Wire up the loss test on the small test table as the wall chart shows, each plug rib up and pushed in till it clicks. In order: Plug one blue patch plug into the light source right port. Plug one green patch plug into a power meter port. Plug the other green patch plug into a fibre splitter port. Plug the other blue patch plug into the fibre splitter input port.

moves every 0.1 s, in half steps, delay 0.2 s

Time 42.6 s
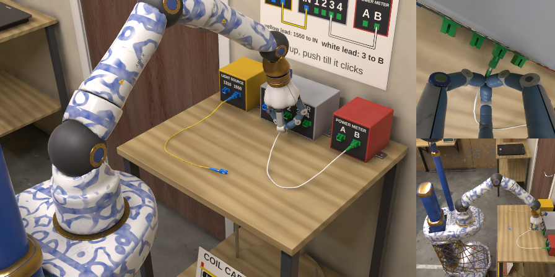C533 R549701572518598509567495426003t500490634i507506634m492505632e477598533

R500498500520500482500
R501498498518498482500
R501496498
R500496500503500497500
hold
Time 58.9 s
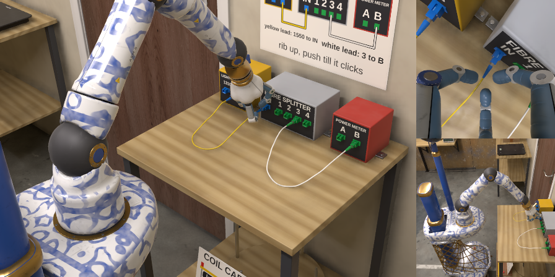C533 R530696590526588539581502441026t500478633i518511633m482511633e471587525

R453410451502510496500t500486510i513508510m487507510
R449416445500512496500i508505508
R444422442499510497500
R444430442499508497500t500497502
R454446449499508497500t500500501m500500501
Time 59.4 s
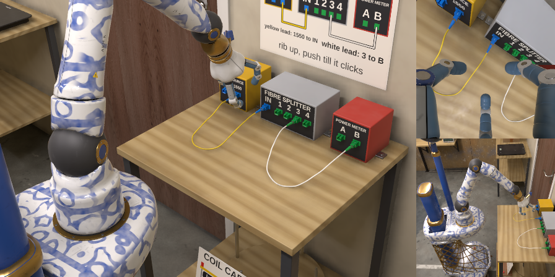C533 R516671576532587538575501434066t500459643i536521643m464520643e448569506

R464462461t500500499
R479480478t500501499
hold
hold
hold
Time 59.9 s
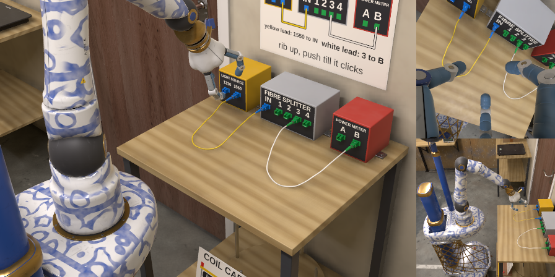C533 R508662567535586537573500431066t500459643i536521643m464520644e442565491

hold
hold
hold
hold
hold
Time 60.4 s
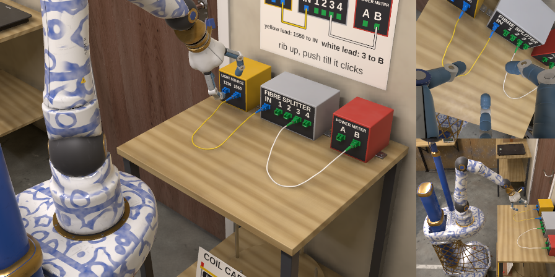C533 R508662567535586537573500431066t500459643i536521643m464520644e442565492

hold
hold
hold
hold
hold
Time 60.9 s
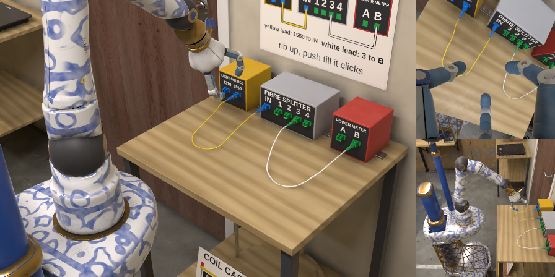C533 R508662567535586537573500431066t500459643i536521643m464520644e442565492

done
